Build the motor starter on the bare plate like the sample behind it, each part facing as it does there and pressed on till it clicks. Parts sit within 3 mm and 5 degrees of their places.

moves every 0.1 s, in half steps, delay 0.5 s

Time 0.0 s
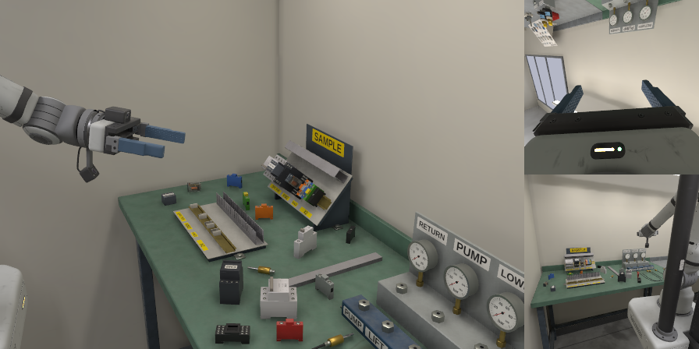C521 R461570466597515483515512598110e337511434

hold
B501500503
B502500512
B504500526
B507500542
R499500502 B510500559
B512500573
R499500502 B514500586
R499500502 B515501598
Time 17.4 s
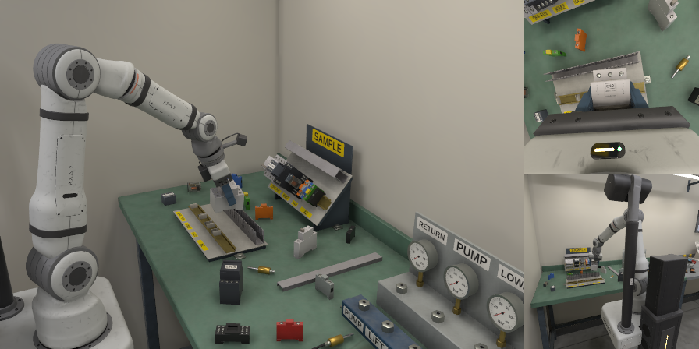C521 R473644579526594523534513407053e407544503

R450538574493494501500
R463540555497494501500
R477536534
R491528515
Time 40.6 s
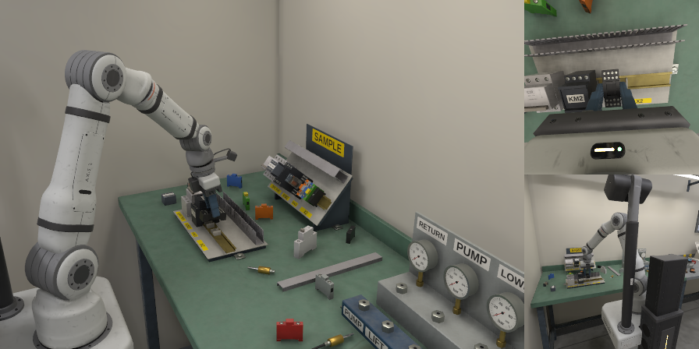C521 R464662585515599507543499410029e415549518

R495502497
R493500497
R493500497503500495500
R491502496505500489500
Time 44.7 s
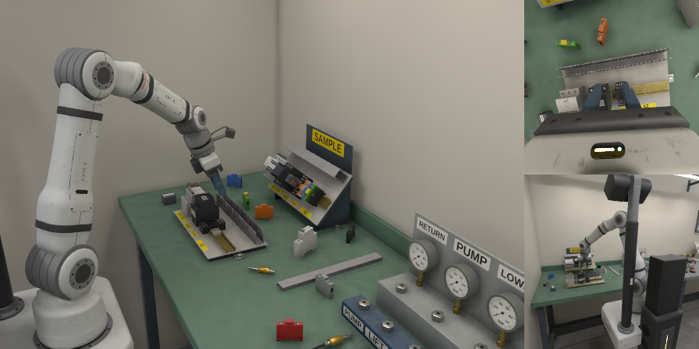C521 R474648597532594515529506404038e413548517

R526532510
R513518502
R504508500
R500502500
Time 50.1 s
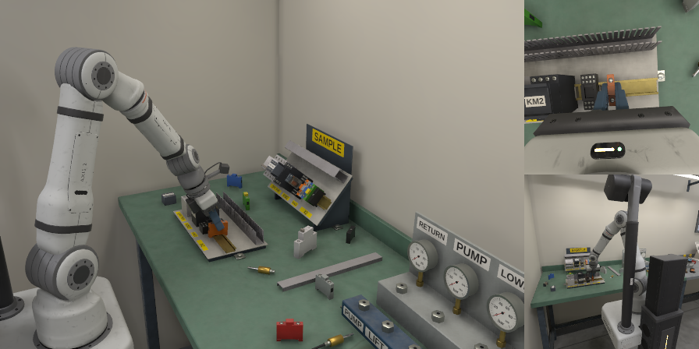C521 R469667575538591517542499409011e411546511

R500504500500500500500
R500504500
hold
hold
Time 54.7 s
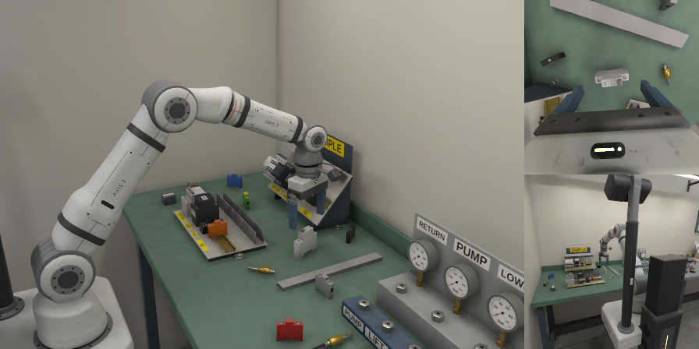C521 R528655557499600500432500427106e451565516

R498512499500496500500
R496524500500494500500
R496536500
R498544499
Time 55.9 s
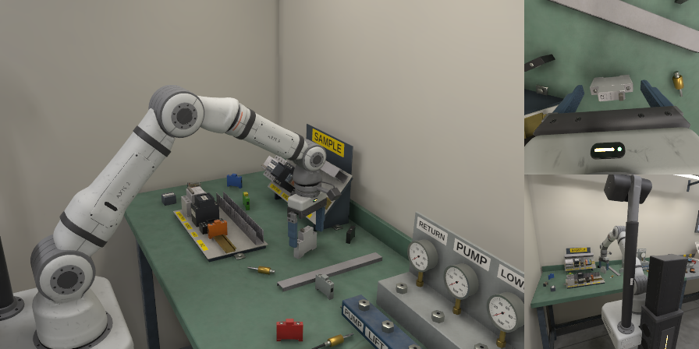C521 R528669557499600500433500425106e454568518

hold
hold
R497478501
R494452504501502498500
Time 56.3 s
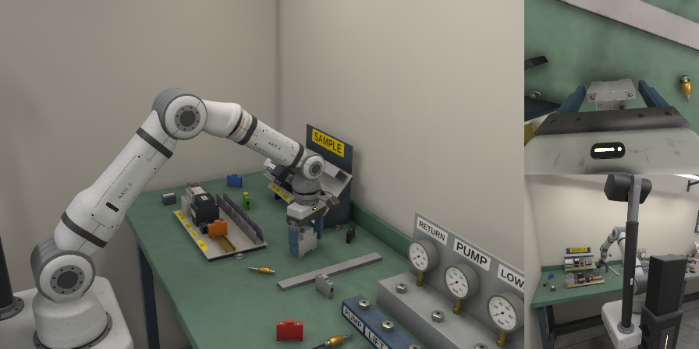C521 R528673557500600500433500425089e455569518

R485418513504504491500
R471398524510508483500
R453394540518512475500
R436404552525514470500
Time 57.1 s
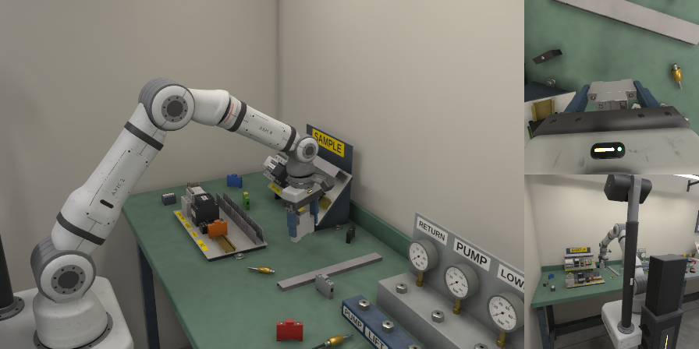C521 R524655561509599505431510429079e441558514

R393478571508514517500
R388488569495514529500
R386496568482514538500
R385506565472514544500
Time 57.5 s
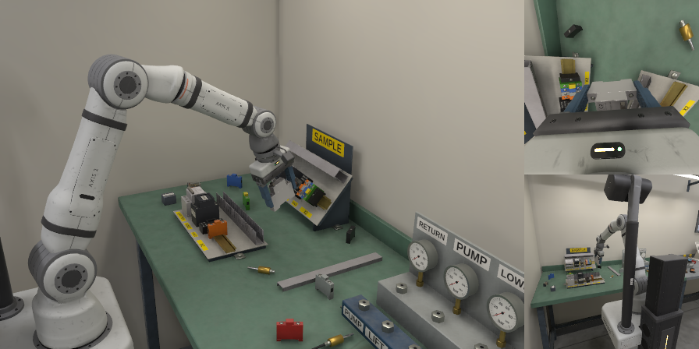C521 R507640574529593523428537441079e421547507

R387518562467512542500
R393526558468510536500
R411532549474508527500
R433538539481506517500
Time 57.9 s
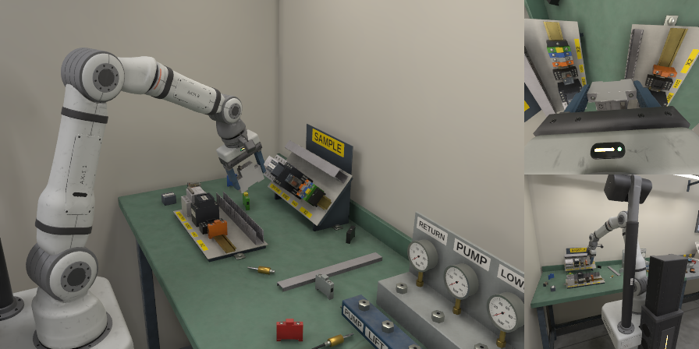C521 R485635589520595522418529450079e415547511

R460538523489504508500
R479530512
R492516503
R497508501
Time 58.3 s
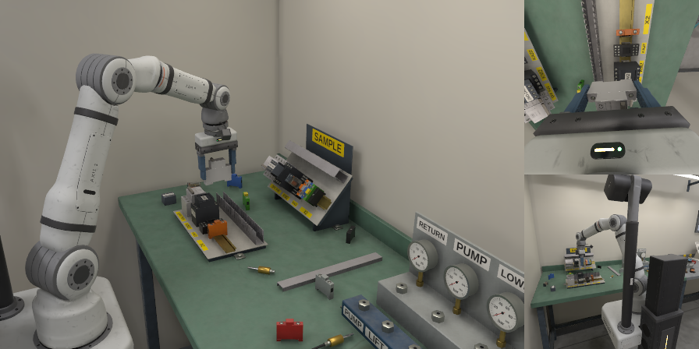C521 R462639602495600500411495455079e418553527

hold
hold
hold
hold
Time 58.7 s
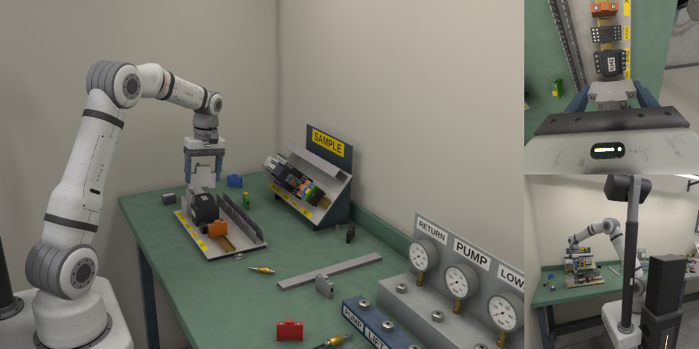C521 R454646606489599494410487458079e419556532

R501510498
R501522498502500501500
R501540498
R500550500
R498558499
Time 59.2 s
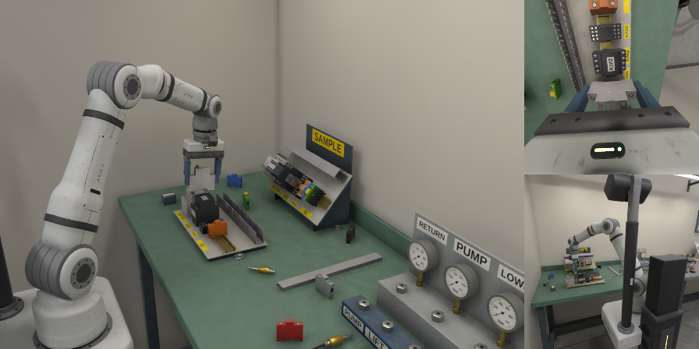C521 R454647606489599494410487458079e419556532

R500556500
R498546504
R496534509
R495526506
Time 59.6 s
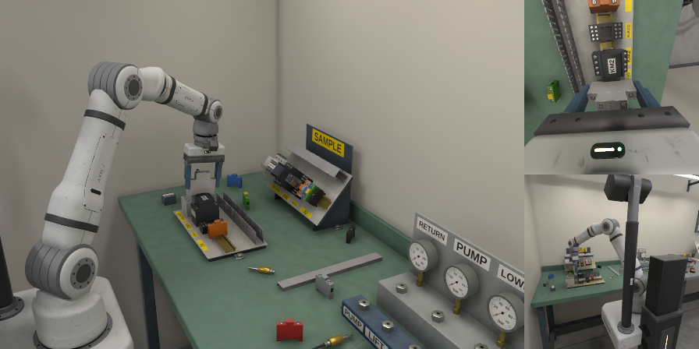C521 R454653606489599494410487458079e420558534

R499520502
R501512498
R498508499
R493504497
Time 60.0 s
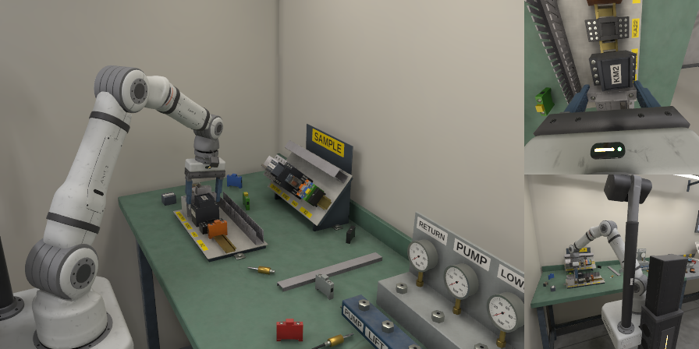C521 R454663606489599494410487458079e422561538

R491502496501500498500
R493500497503500493500
R493500497505500489500
R493500497506500487500
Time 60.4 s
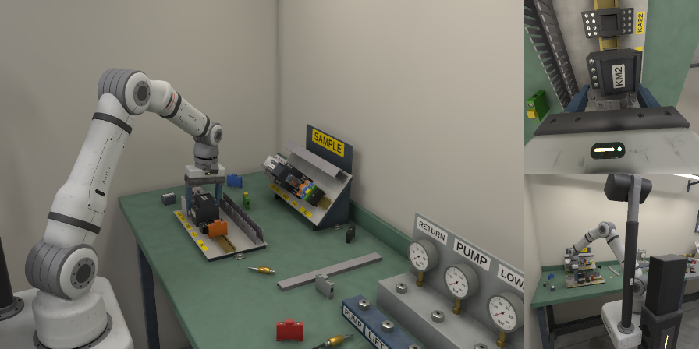C521 R453667607489599495410487458079e422562539

R493500497505500489500
R496500498503500495500
R498500499
hold
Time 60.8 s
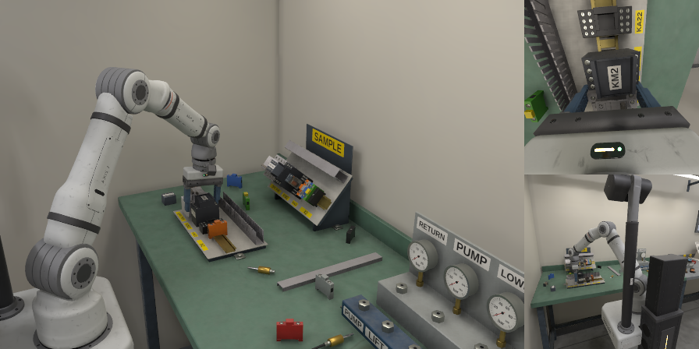C521 R452668607493600497410492458079e420560537

R498502499500500500500
hold
hold
R500510500
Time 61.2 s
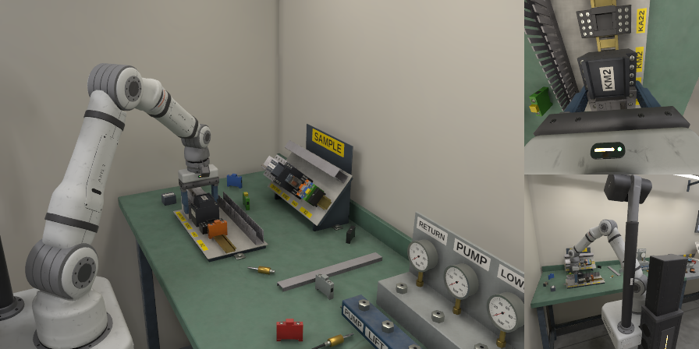C521 R452668607500600500409500458079e418558536

R500518500
R500524500
R500530500
hold
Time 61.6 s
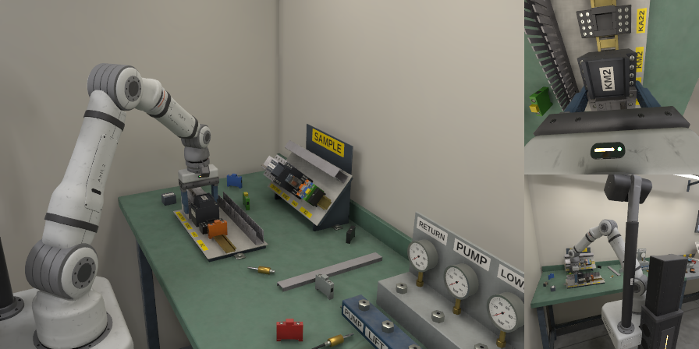C521 R452668607500600500409500458079e418558536

hold
R501520498
R501508498
R501500498
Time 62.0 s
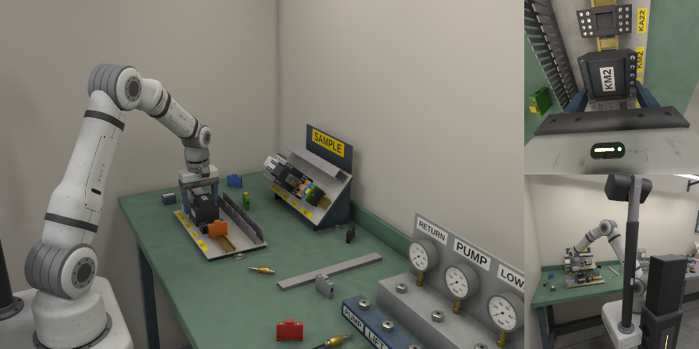C521 R452669607500600500409500458079e418559537

R501494498
hold
hold
R501494498502500501510
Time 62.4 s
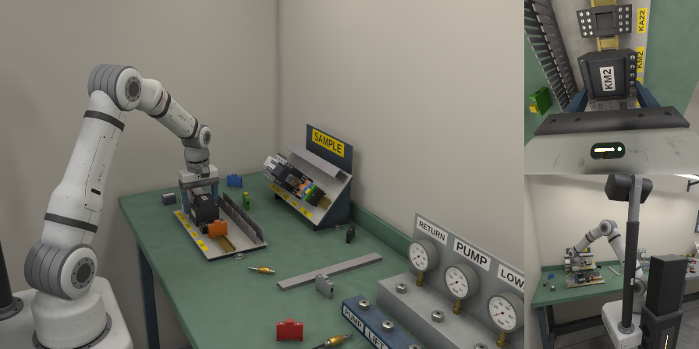C521 R452669607500600500409500458079e418559536

R501494498502500501508
hold
hold
R499498502
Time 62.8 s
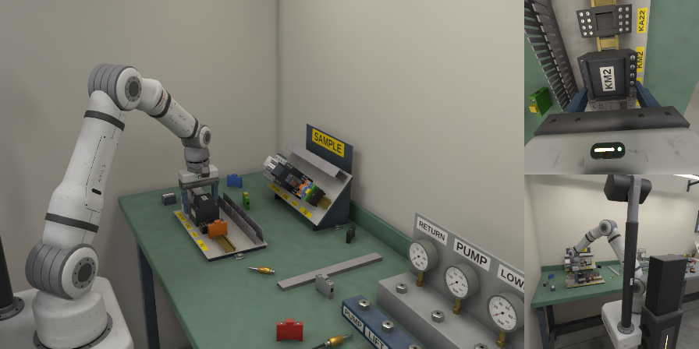C521 R452669607500600500409500458079e418558536

R500482500
R500460500498500499500
R502428496
R508404488500502500479
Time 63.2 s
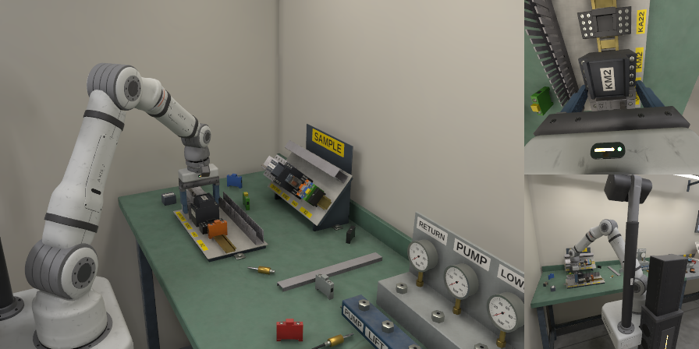C521 R452668606500600501409500458087e418558535

R532412455506510496500
R558438424513520491500
R574462404521530488500
R577474402525534485500
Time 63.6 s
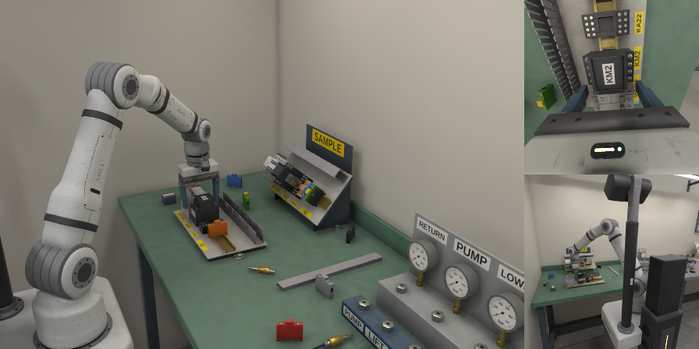C521 R452660606500600500409500458087e416556533

R578484400526538483500
R580488401526540483500
R581492399523544484500
R582496397519546487500
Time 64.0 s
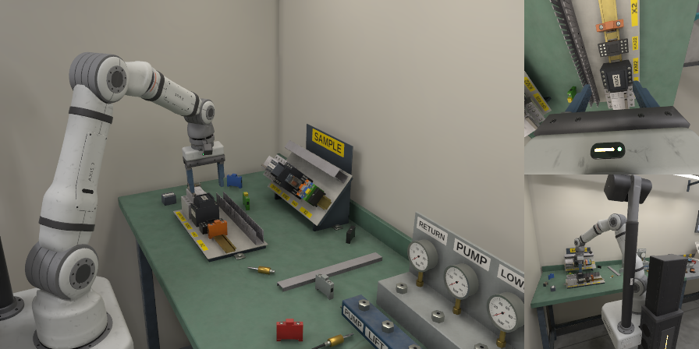C521 R463646593506599509405509470068e413548516

R581500394514546493500
R579502394510546498500
R579506394504546502500
R579510394501548507500
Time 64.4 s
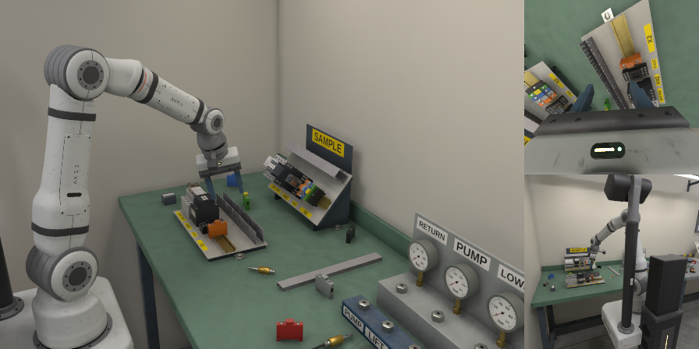C521 R479643572522595523402522501066e408543500

R579514394501546512500
R579518394501544516500
R578522395503542517500
R578528400506540516500
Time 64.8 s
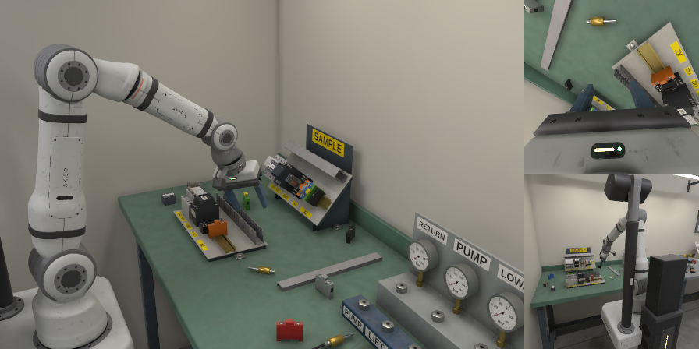C521 R495643550531592521409523535066e408543494

R578536406508536515500
R573542415509530513500
R563548432507524508500
R549550452506518505500
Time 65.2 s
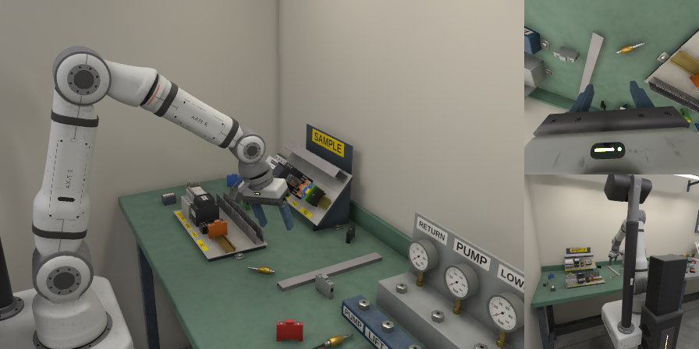C521 R511646528527595514423513562066e418544493

R532544475504510502500
R518532491
R507518499
R502508501
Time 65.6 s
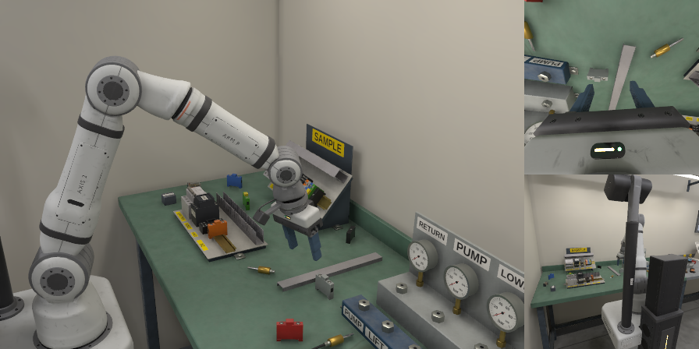C521 R526655510521597515438502578066e434550491

hold
hold
hold
R500510504500506500500
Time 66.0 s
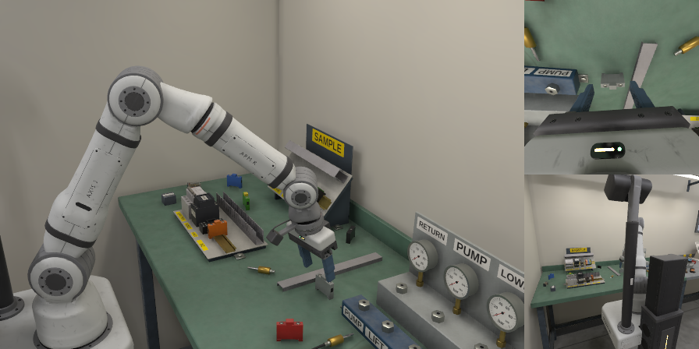C521 R531662507521597515442500581066e441553490

R501522507500512500500
R506538510
R509546509
R510542507
R507530503500500500475
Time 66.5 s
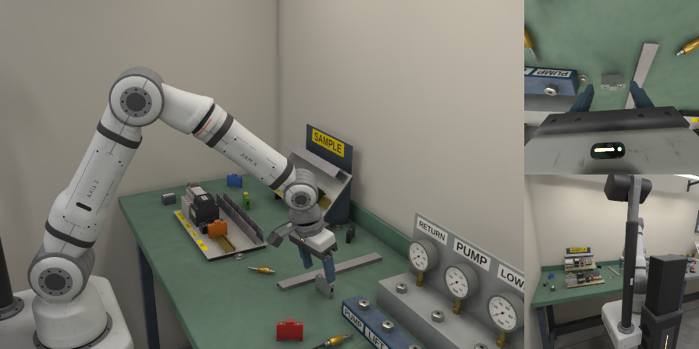C521 R531662507521597515442500581066e442553490

R504518502
R502510501
hold
hold
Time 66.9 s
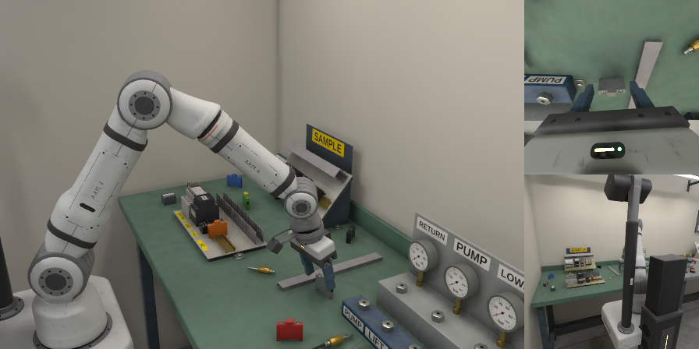C521 R532671509522597514446500584066e447556492

hold
R498484504
R491464509498496499500
R475438524495484497500
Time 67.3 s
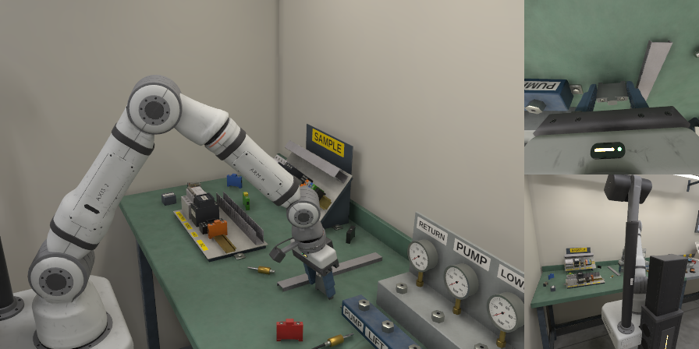C521 R533674509522597514446500584053e449557492

R458426542490470493500
R442430561487458485500
R431444571485450480500
R426458578487446476500
R425470580487444476500
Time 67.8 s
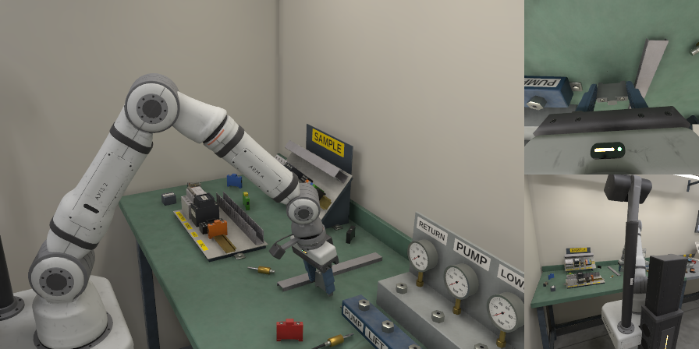C521 R532669510522597514444501583053e443554493

R421480582488442483500
R419488583488440492500
R418496581488440506500
R417502578489442519500
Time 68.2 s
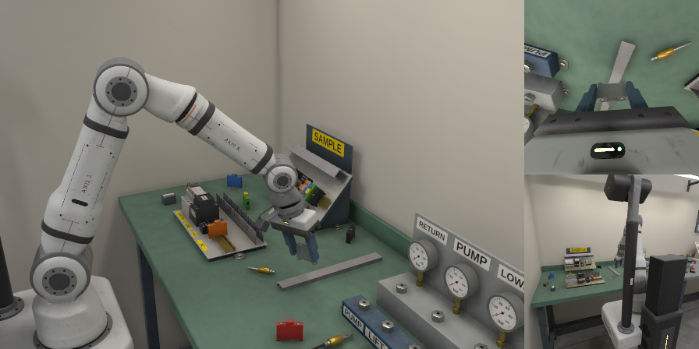C521 R520656523529595512422516561053e426547495

R418508574492444531500
R422512572495448539500
R421518569497452543500
R422524567498456541500
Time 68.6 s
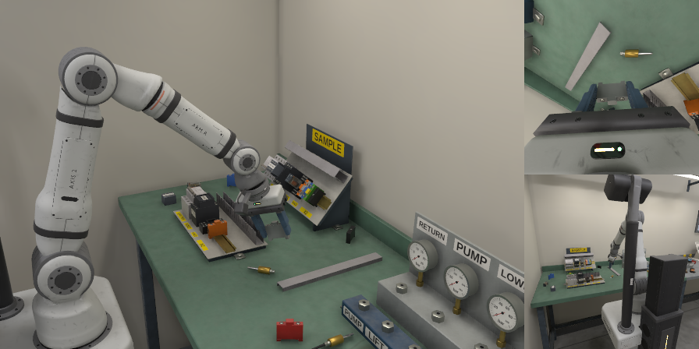C521 R503652540533593517407529521053e415544496

R432530559502462534500
R446534548502472523500
R467532528502486514500
R484528515
